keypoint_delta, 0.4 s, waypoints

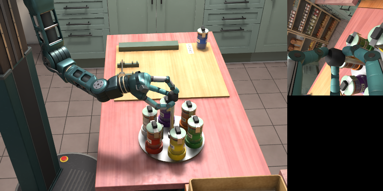R 87 754 961, 93 37 -5, -37 93 1, 34, tips 0 -24 151, 22 13 151, -23 13 151. Base. Camera 962, -1 61 79, 100 2 0

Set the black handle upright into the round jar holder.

R500502501501496500497504500t500498500i502500500m499501501 B500500500
